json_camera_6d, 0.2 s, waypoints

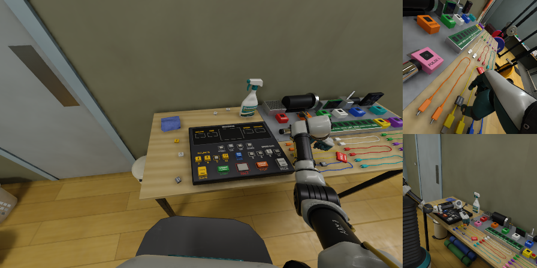R 574 71 718, 0 67 74, 98 -14 12, 25, tips 15 19 124, 15 75 126, 6 43 74, -10 40 66, -21 39 60. Base. Camera 649, 0 -67 -75
{"arm": {"position": [0.574, 0.071, 0.718], "rotation": [-0.185, -0.728, 0.660, 0.983, -0.139, 0.123], "gripper": 0.025, "thumb": [0.015, 0.019, 0.124], "index": [0.015, 0.075, 0.126], "middle": [0.006, 0.043, 0.074], "ring": [-0.010, 0.040, 0.066], "little": [-0.021, 0.039, 0.060]}, "base": [0.000, 0.000, 0.000]}

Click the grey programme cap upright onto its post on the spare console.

{"arm": {"position": [0.574, 0.082, 0.730], "rotation": [-0.176, -0.734, 0.656, 0.984, -0.140, 0.108], "gripper": 0.024, "thumb": [0.016, 0.019, 0.124], "index": [0.015, 0.075, 0.125], "middle": [0.006, 0.043, 0.074], "ring": [-0.010, 0.041, 0.066], "little": [-0.021, 0.039, 0.060]}, "base": [0.000, 0.000, 0.000]}
